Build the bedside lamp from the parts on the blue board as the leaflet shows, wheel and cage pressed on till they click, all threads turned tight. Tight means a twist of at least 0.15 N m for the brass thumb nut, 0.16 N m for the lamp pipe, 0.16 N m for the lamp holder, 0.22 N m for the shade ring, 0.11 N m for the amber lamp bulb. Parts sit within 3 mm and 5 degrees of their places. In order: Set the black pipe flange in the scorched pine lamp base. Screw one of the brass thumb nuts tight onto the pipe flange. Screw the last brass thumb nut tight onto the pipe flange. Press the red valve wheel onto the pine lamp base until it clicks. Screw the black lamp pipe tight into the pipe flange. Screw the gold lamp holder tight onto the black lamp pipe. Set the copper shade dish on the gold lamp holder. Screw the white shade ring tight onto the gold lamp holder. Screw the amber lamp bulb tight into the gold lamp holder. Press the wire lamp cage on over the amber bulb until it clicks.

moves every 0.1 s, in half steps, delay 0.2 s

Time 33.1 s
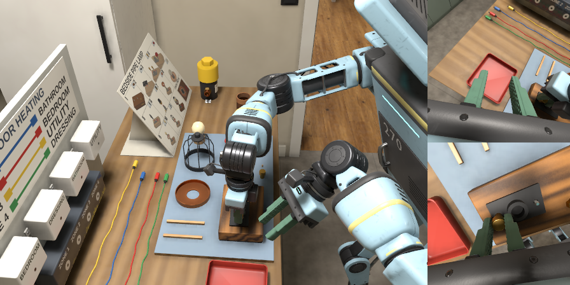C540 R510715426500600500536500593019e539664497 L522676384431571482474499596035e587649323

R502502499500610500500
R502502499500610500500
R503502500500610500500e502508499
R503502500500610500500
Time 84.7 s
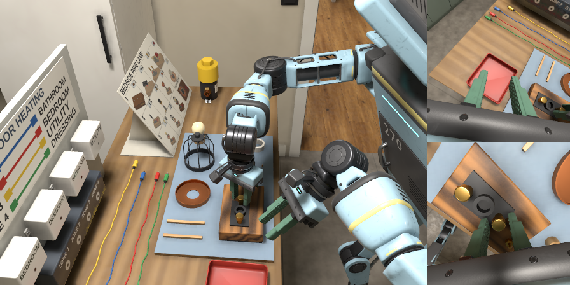C540 R512715442500600499420501560031e537659515 L522676384431571482474499596035e587649323

R500500500500534500479
R500502500500570500500
R500502500500594500500
R500500500500608500500e500504500
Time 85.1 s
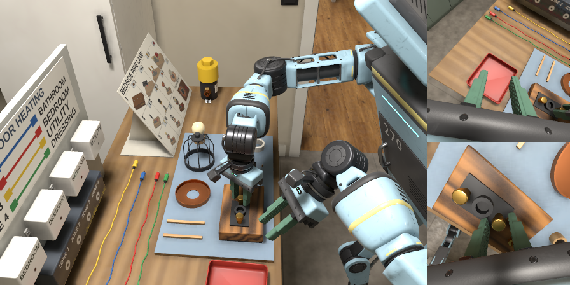C540 R512716442500600499438501579020e537660515 L522676384431571482474499596035e587649323

R500502500500612500500
R500502500500614500500
R500502500500616500500
R500502500500614500500e500504497
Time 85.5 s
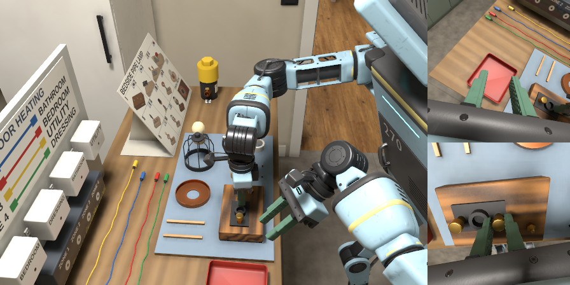C540 R512716442500600499517501599020e537662515 L522676384431571482474499596035e587649323

R500502500500614500500
R500502500500616500500
R500502500502616499500
R500502500502614499500e502508496
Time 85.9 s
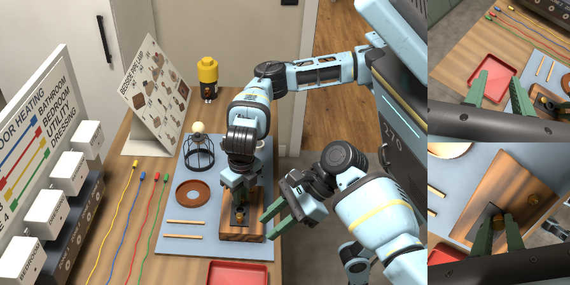C540 R512716442500600500587500550020e538664514 L522676384431571482474499596035e587649323

R500502500500614500500
R501502502500614500500
R501502502500614500500
R501502502502610499500e502508496
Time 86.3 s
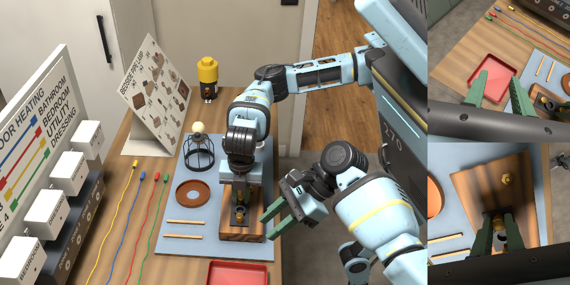C540 R512716442500600500597500477020e538665514 L522676384431571482474499596035e587649323

R501502502502584499500
R501502502500554500500
R501502502500540500500
R501502502500538500500
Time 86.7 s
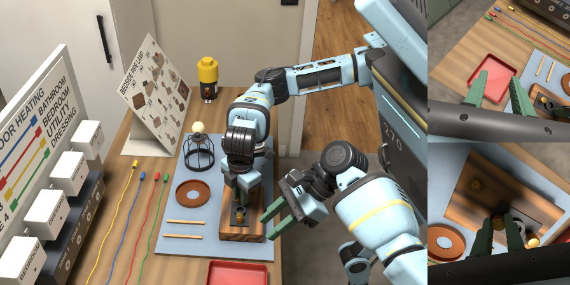C540 R512716442501600500559500419020e539668513 L522676384431571482474499596035e587649323

R501502502502538499500
R503502500502542499500
R503502500500568500500
R503502500500598500500e502510499
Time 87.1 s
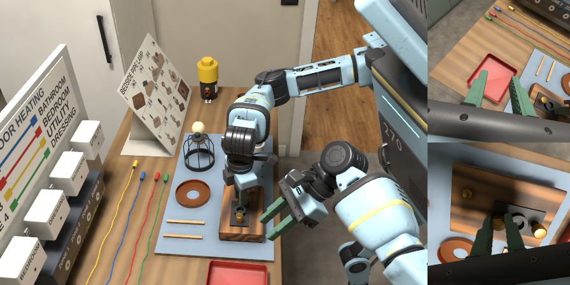C540 R512716442501600500528500404020e539669513 L522676384431571482474499596035e587649323

R503502500502612499500
R503502500502614499500
R503502500502614499500
R503502500502614499500e505514496
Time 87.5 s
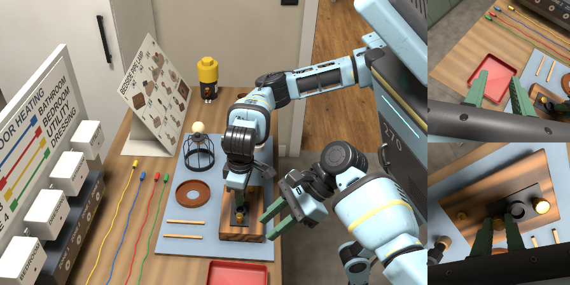C540 R512716442501600500451500413020e540672512 L522676384431571482474499596035e587649323

R503502500502614499500
R503502500502608499500
R502502499502568499500
hold
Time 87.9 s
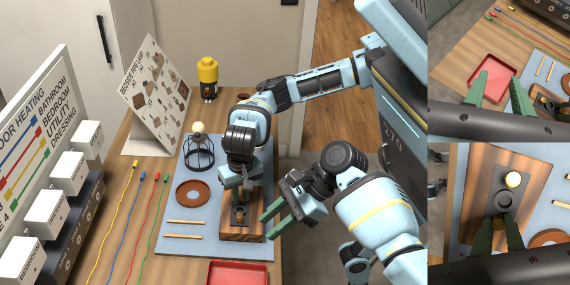C540 R512716442501600499405500470020e541675512 L522676384431571482474499596035e587649323

hold
hold
R503502500500466500511
R503500500500430500500
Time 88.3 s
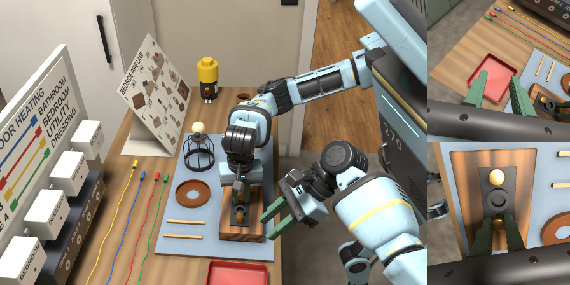C540 R512716442501600499401500489020e541677511 L522676384431571482474499596035e587649323

R502500499502404499500e493480504
R499498498499390498500
R498498501499386498500
R498498501500386500500
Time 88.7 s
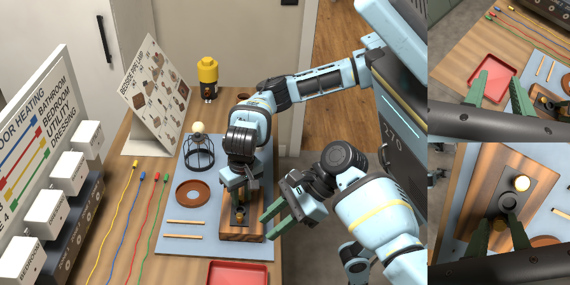C540 R512716441501600500429501430031e540674512 L522676384431571482474499596035e587649323

R500500500500386500500e495478504
R500502500500384500500
R498498501500384500500
R500500500499386498500
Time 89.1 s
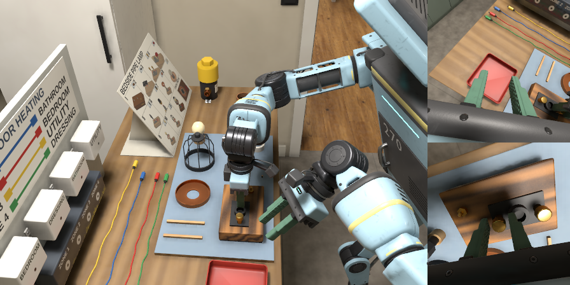C540 R512716442501600501496501400031e539671513 L522675384431570482474499596035e587649323

R500500500500386500500
R500500500500384500500e497482503
R499500498500384500500
R499500498500386500500
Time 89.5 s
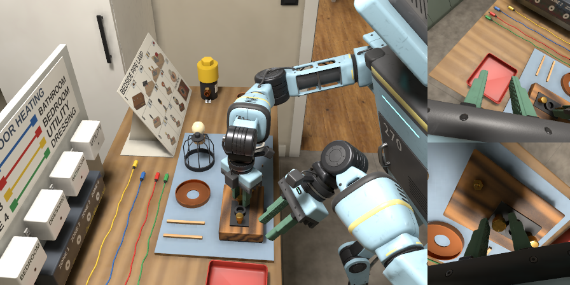C540 R512716442500600500581500442031e538667513 L522676384431571482474499596035e587649323

R500500500500386500500
R500498500500384500500
R500500500500384500500e495486504
R500502500500386500500
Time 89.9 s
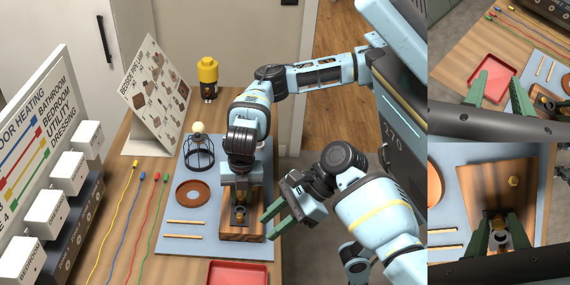C540 R512716442500600500597500525031e538665514 L522676384431571482474499596035e587649323

R498500501500386500500
R500498500500384500500
R500500500500384500500e500488503
R500500500500386500500
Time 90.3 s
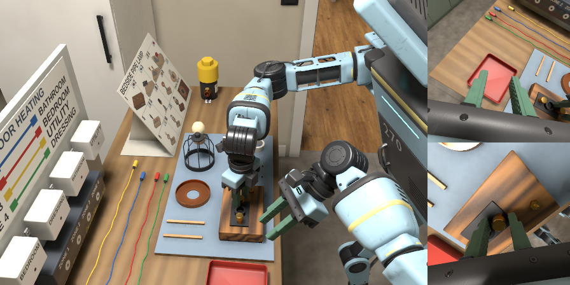C540 R512716442500600500543501590031e537663514 L522676384431571482474499596035e587649323

R500500500500386500500
R500502500500384500500
R500500500500384500500e498488501
R500500500500394500500
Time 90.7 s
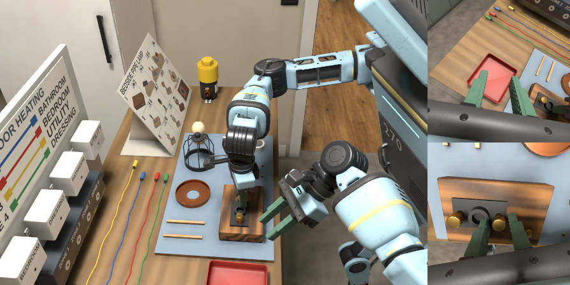C540 R512716442500600499469501595031e537661515 L522676384431571482474499596035e587649323

R500500500500434500500
R500500500499476498500
hold
hold
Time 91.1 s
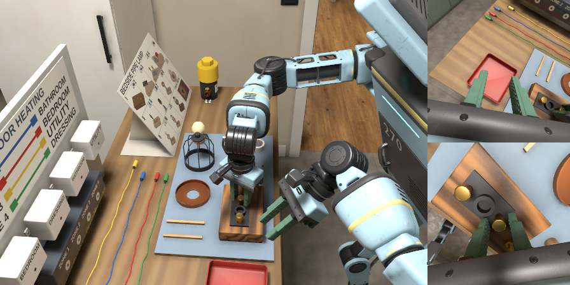C540 R512716442501600499419501558031e537660515 L522676384431571482474499596035e587649323

R500500500500534500479
R500500500501568502500
R500502500501588502500
R500502500500600500500e500502500
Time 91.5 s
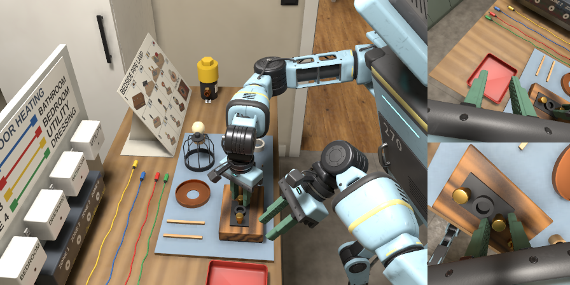C540 R512716442500600499436501577020e537660515 L522676384431571482474499596035e587649323

R500502500500608500500
R500502500500610500500
R500502500500608500500
R500502500500608500500e500506497
